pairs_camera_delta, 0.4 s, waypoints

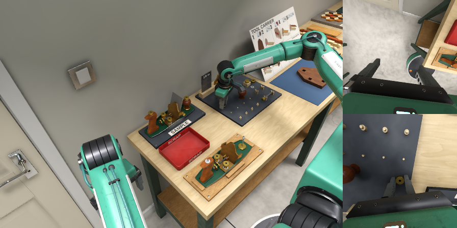R 264 -48 1276, 8 72 69, -57 60 -56, 25. L -134 238 690, 9 72 69, 72 -52 46, 110. Base. Camera 894, -9 -72 -69

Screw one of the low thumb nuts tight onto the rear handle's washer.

R: position x=-2 y=-7 z=-8 rotation rx=-0.1 ry=-0.1 rz=-0.5 grip=-25 | L: position x=+0 y=+1 z=+0 rotation rx=+0.0 ry=-0.1 rz=+0.1 | base forward=+0 left=+0 turn_left=+0.0
